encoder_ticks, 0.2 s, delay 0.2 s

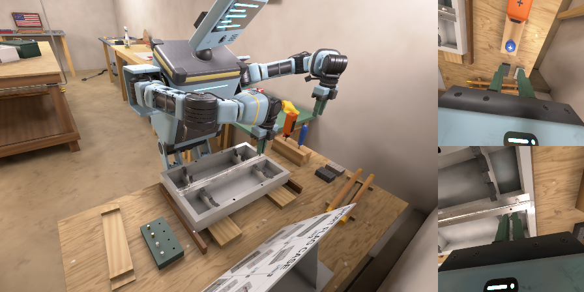R joints 116 -4 -97 91 -85 83 -85, 380 111 129, 1 0 -100, 0 100 0, 8. L joints 140 67 -103 106 105 -100 40, 437 378 273, 0 -1 -100, -1 100 -1, 28. Torso joints 457. Base. Camera 887 -519 643, -66 52 -54, 59 81 6
3365,1997,946,3083,1082,2988,1078,8,3637,2812,878,3257,3247,908,2501,28,457,0,0,2048

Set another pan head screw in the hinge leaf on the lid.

3359,1998,941,3082,1076,2983,1077,0,3637,2812,878,3257,3247,909,2501,28,457,0,0,2048
